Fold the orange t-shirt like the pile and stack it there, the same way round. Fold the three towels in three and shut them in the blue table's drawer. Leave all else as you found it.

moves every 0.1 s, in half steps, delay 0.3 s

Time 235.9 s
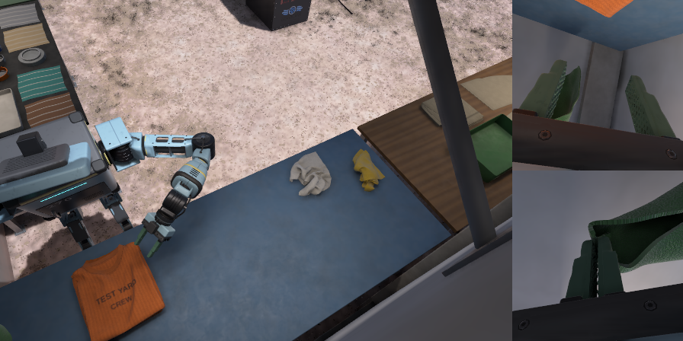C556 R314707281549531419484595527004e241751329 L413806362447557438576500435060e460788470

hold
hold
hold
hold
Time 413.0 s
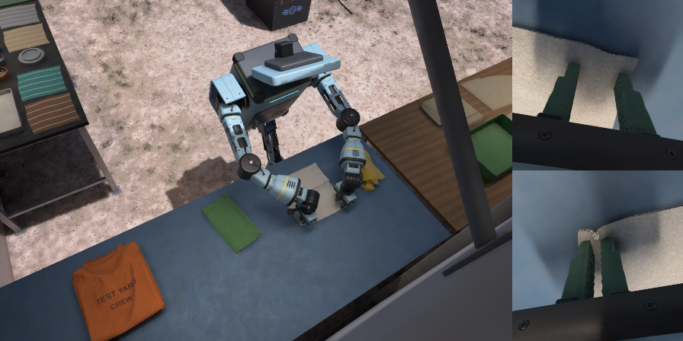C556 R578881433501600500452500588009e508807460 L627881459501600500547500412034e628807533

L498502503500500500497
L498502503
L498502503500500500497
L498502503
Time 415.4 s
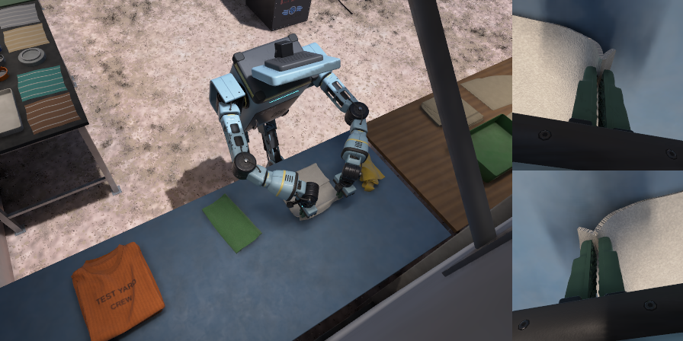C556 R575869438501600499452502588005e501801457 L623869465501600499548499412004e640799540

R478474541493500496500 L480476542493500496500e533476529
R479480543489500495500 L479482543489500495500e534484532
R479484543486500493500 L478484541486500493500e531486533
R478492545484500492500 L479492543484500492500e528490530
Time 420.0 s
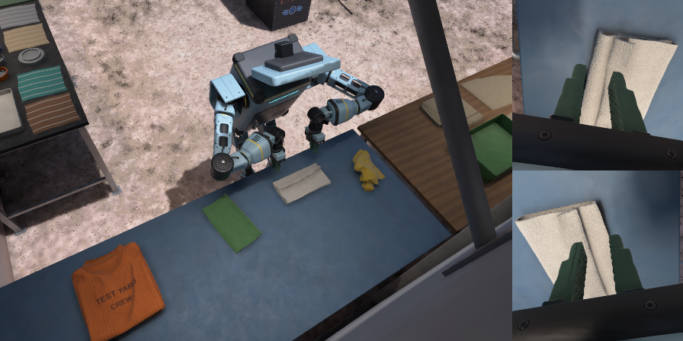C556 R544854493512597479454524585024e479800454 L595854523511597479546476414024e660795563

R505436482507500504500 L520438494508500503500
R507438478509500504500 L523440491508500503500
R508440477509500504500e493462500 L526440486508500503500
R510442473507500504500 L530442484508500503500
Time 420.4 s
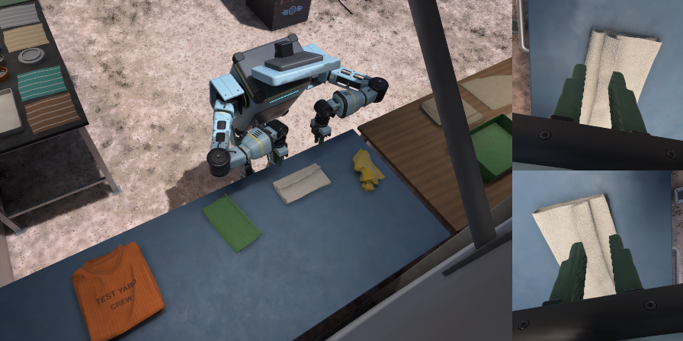C556 R544840490509598484453518586024e477791453 L598840523508598484547482413024e662785567

R513446473505500503500 L529446481507500504500
R511458476505500503500 L525458483505498503500
R508472481 L519472486
R504486491 L510484492502500501500
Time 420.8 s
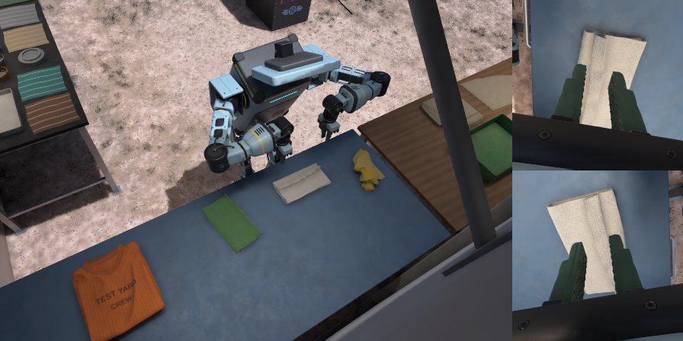C556 R546827484505599490453511587024e476783453 L604827520505599490547489412024e664778570

hold
hold
hold
R509510494502500501500 L496512488
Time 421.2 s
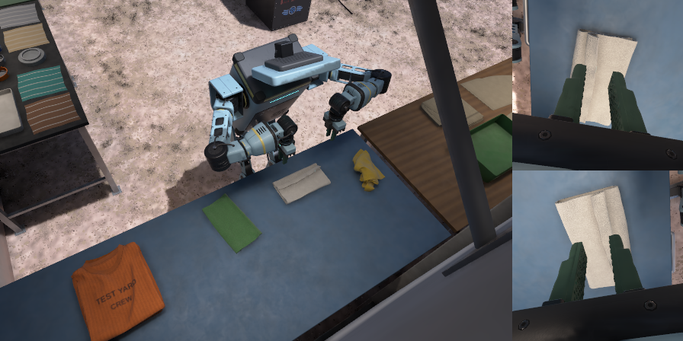C556 R548822481504600492452509587024e476781454 L608821518504600492548492412024e664776572

R518522488 L492524476
R525538480502498501500 L491536463503498499500e486512467
R530546479503496502500 L488544456504496501500e484512463
R531552478 L486552455503496502500
R531554478503498499500 L488554456503498502500
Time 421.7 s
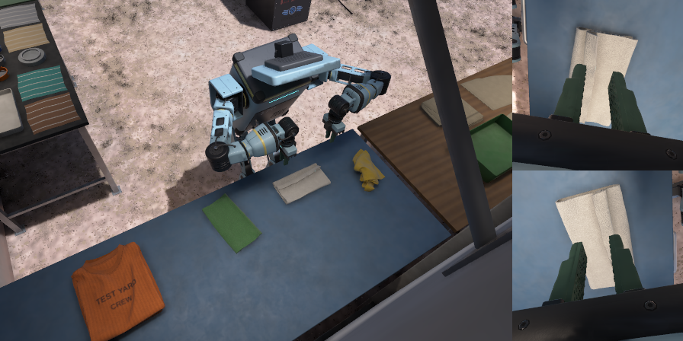C556 R550825480504600493452508587024e479783453 L607825514504600493548492413024e662778567

R528558480504498501500 L489556459503498502500
R525560480503496502500 L489558462502496501500
R524562482503496502500e518524502 L491562466501496503500
R523562484 L495564471502496504500
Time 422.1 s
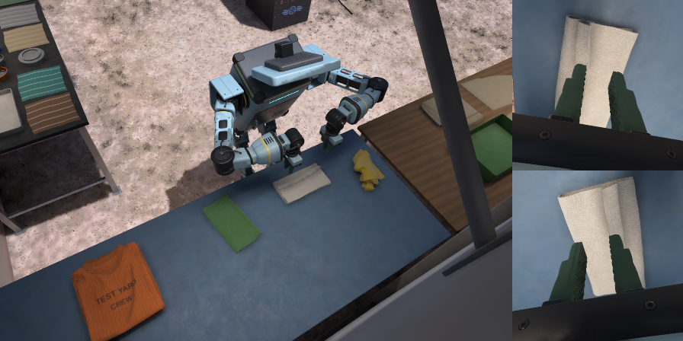C556 R556835475503600495450505587024e482788453 L604835506503600496550495413024e659782561

R517564485502496501500 L498566474503496502500
R513568487503496502500 L499568480
R512568489 L501568484502498501500
R508570491 L504568491
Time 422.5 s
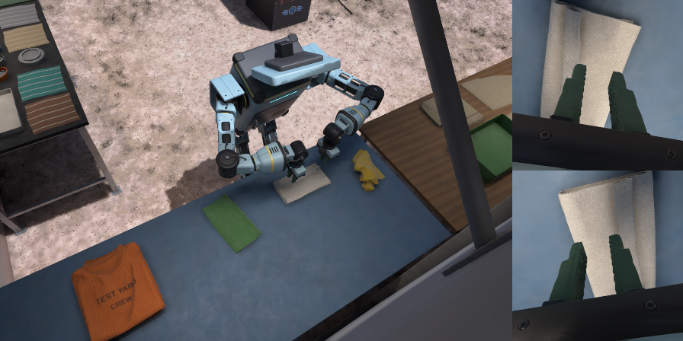C556 R562848471501600498448502586024e486794454 L603848498501600498552498415024e656789555

R506570494500498500500 L504570493e493530496
R503568495e506528506 L504568493
R501556496 L503554495
R501538496 L502536497
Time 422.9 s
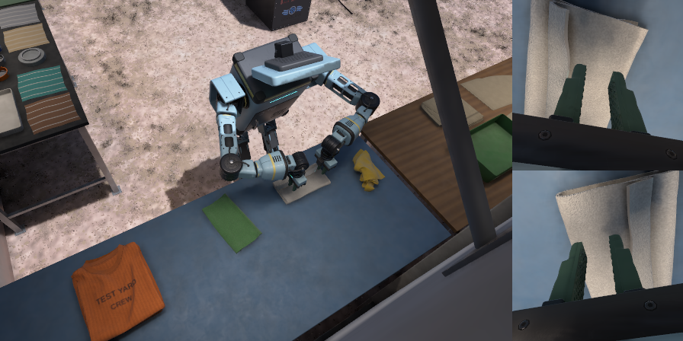C556 R564863469500600500447500585024e489802455 L603863495500600500553500416024e653798553

R500522500 L500522500
hold
hold
hold
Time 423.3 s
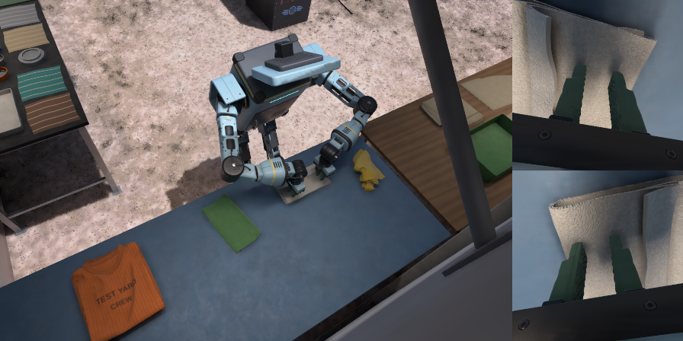C556 R565875468500600500446500584024e490807456 L604875494500600500554500416024e651803552

R496504507 L497506508
R489510517 L491510518
R481508528 L481508528
R477502538 L477502535
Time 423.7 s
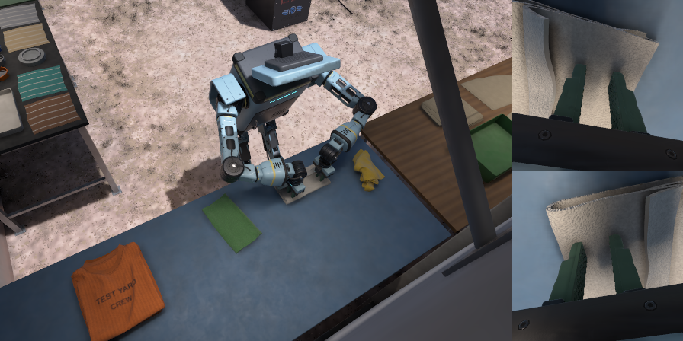C556 R565876468500600500446500584024e490808456 L603876494500600500554500416024e651803552

R475500541 L475498541
R474498540 L475496541
R474494540 L475494541
R475492541 L474492540
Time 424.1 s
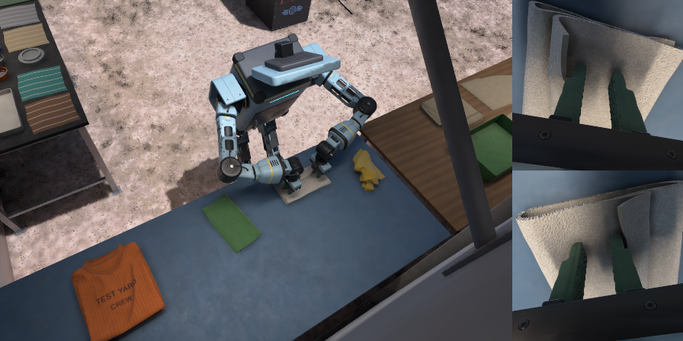C556 R561877475500600500446500584024e487809456 L599878500500600500553500416024e652805554

R475492541e489496498 L474492540
R476490540e492494497 L476488540e505494503
R479480536 L479480536e504488501
R482470531 L482472531
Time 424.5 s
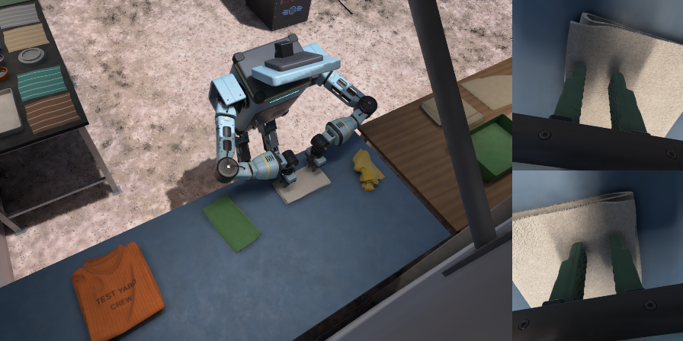C556 R555876484500600500446500584024e484810456 L594876509500600500554500416024e653805556

R490462519 L488462518
R496456507 L496454507
R501452498 L500452500
R502452497 L501454498
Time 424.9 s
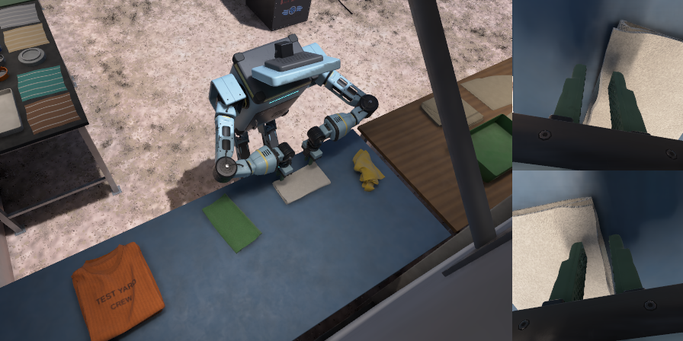C556 R550871491500600500446500584024e482808456 L589871517500600500554500416024e654804556

R504450498 L501452496
R502450497 L503452495
R503452495 L503452495
R503454495 L503452495
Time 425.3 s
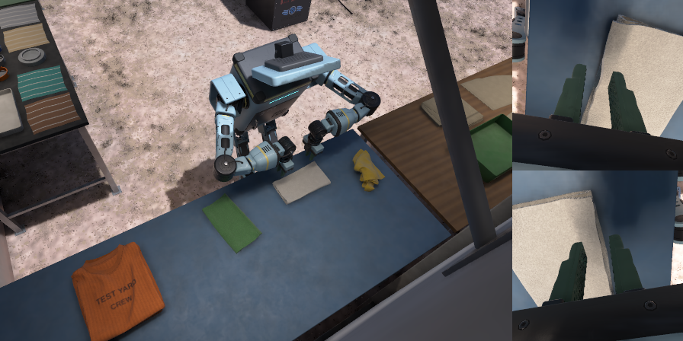C556 R550861491500600500446500584024e482804455 L589861517500600500554500416024e655799556

R504452493 L506452494e504466501
R503452492e502468497 L511454495
R500456488e497468498 L517456497
R501458484 L524458497
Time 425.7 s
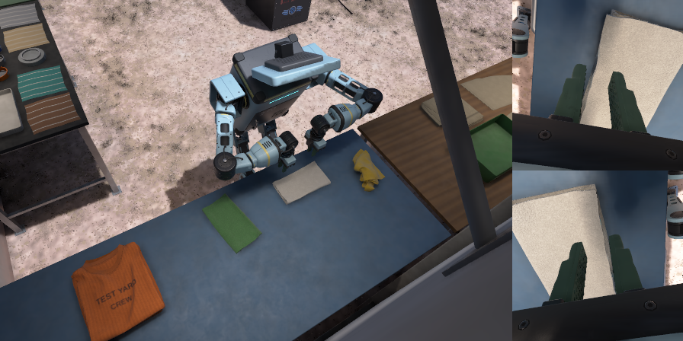C556 R551850490500600500446500584024e483798454 L590850515500600500553500416024e656793556

R499462483 L529462500
R496464481 L533464500
R497466479 L536466500
R497468479 L533470500
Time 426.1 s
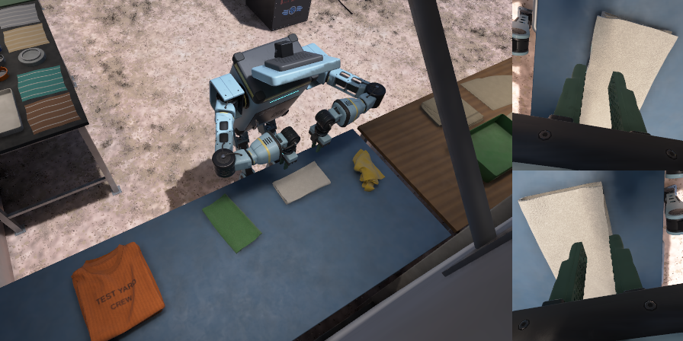C556 R551840487500600500446500584024e482792453 L594840515500600500554500416024e657786558

R497474483 L528474501
R499484487 L521482502
R500492493 L510492499
L504498498
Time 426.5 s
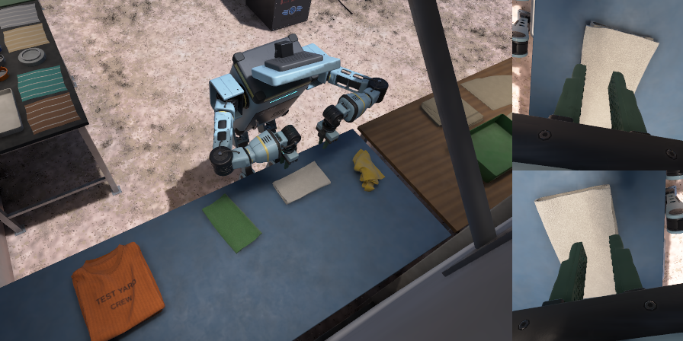C556 R551833483500600500446500584024e480788453 L601833515500600500554500416024e661783563

hold
hold
R505492489501502498540 L517492497500498500540
R514482476501504498540 L535482490500496500540
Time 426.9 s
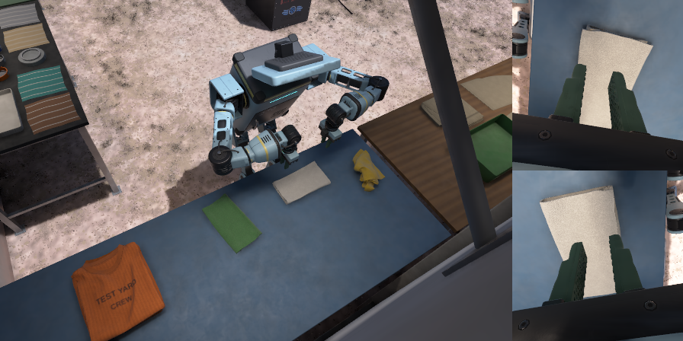C556 R551832481500600500446500584024e480787453 L603832515500600500554500416024e662782565

R521472461500506500539 L557472482500494500536
R526466453500506500500 L569466479500494500500
R528462447500508500500 L578462477500492500500
R528462447500508500500 L578462477500492500500
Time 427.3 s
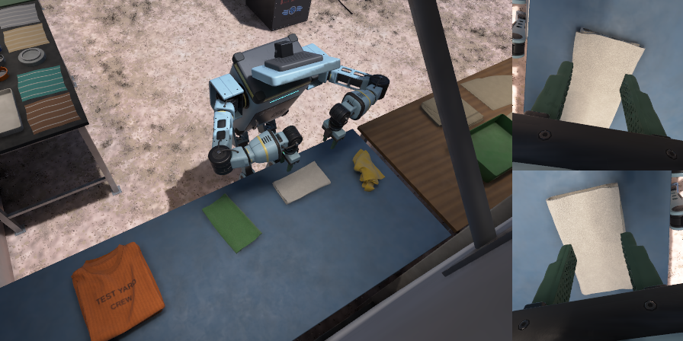C556 R553829478501600500448500585053e480786453 L608829513500600500555500417055e663781567

R528462447500508500500e525472502 L578462477500492500500
R528462447500508500500 L578462477500492500500
R528462447498508499500e526470505 L576462476498492499500e502478508
R528462447498506499500e524458507 L576462476499494497500
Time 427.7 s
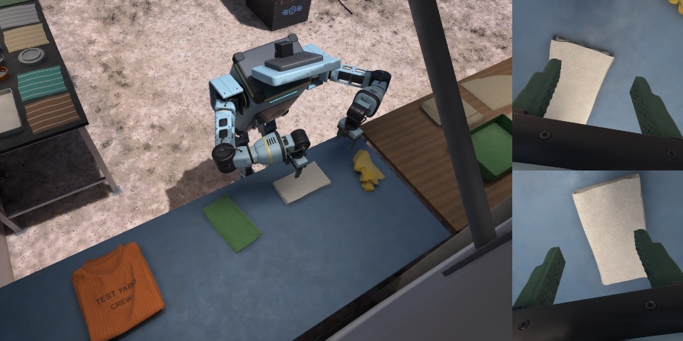C556 R559821466500600501453500588070e484783453 L625821508500600500560500420070e665779573

R529462445500506500500e531458508 L578462477499492497500
R528464447500508500500 L575464477500492500500
R522470459498506499500 L561470480500494500500
R517478470498504499500 L543478485
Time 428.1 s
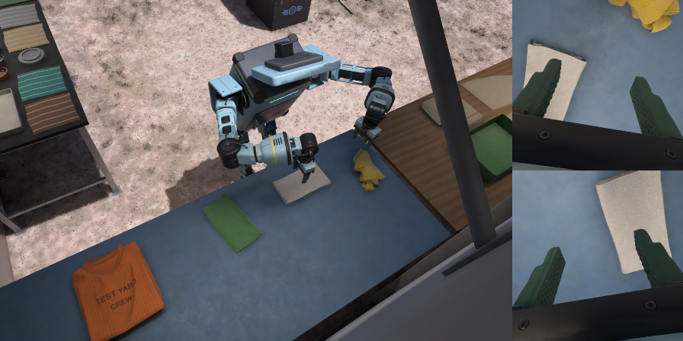C556 R565812455500600500458500591070e489775454 L642812503500600500564500423070e665775575

R508488484 L522488493498498499500
hold
hold
hold
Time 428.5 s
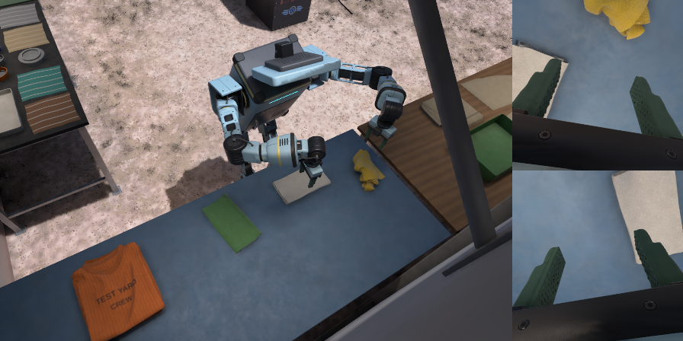C556 R570807446500600501462500592070e495771456 L654807500500600500567500426070e664773574

hold
B500502500
B500506500
B500511500
B500515500
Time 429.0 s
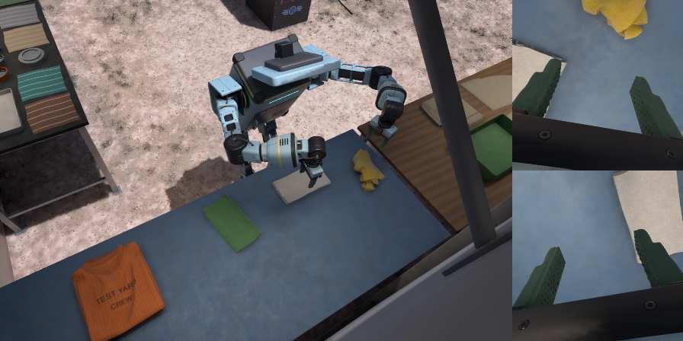C556 R570807446500600500462500592070e496771456 L654807500500600500567500426070e664772574

B500518500
B500522500
B500525500
B500529500
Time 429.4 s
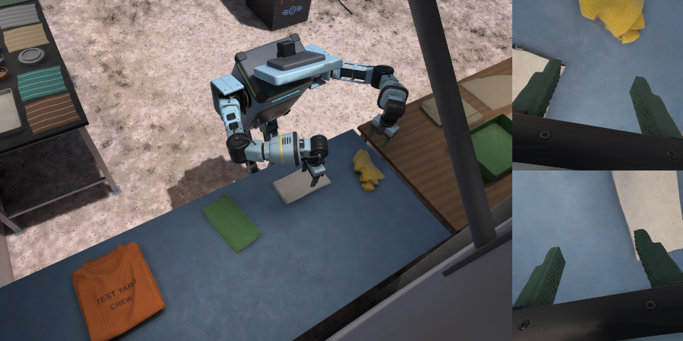C556 R574807449500600500462500592070e501771459 L659807503500600500567500426070e670772577

B500531500
B500533500
B500535500
B500537500
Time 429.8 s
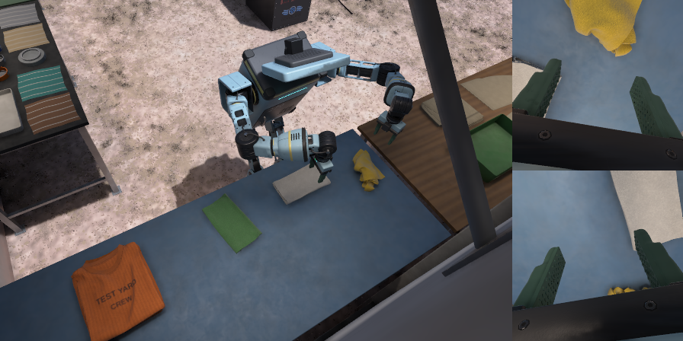C556 R582807454500600500462500592070e508771464 L667807508500600500567500426070e677772582

B500538500
B500538500
B500538500
B500537500
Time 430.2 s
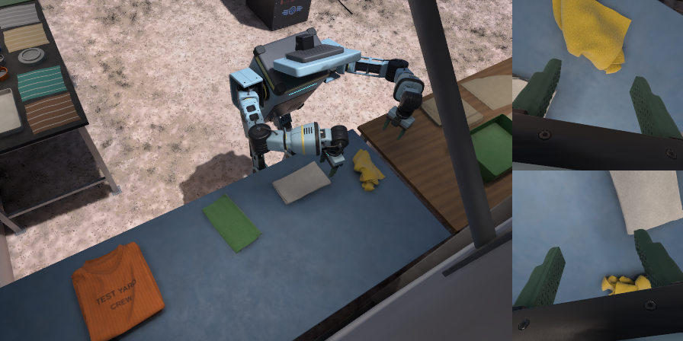C556 R595807462500600500462500592070e521771472 L680807516500600500567500426070e690772590

B500536500
B500535500
B500533500
B500531500
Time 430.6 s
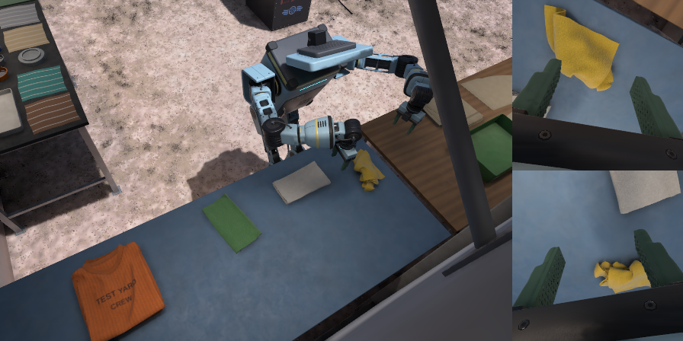C556 R611807472500600500462500592070e538771483 L696807526500600500567500426070e707772601

B500528500
B500525499
B500521500
B500518500
